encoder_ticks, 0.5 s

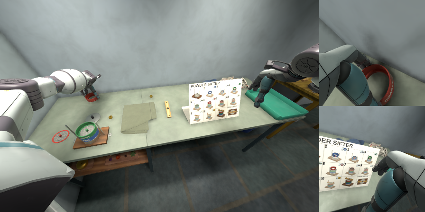R joints 86 49 -51 110 -128 90 -132, 751 -225 340, 0 0 -100, 100 0 0, 119, tips 21 -14 152, 30 130 154, 6 130 155. L joints 85 68 -87 49 57 -64 92, 623 940 38, 1 0 -100, 11 -99 0, 119, tips 22 14 152, 30 -128 154, 5 -130 155. Torso joints 500. Base. Head 25 45. Camera 177 34 671, 65 30 -70, 42 -91 0
3027,2606,1463,3300,592,3067,543,119,21,-14,152,30,130,154,6,130,155,3011,2827,1062,2608,2692,1319,3100,119,22,14,152,30,-128,154,5,-130,155,500,0,0,2048,2328,2555

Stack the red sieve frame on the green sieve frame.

3027,2606,1462,3300,592,3067,543,119,21,-14,152,30,130,154,6,130,155,3011,2826,1062,2608,2691,1319,3100,107,22,4,153,30,-124,155,5,-125,155,500,0,0,2048,2327,2555
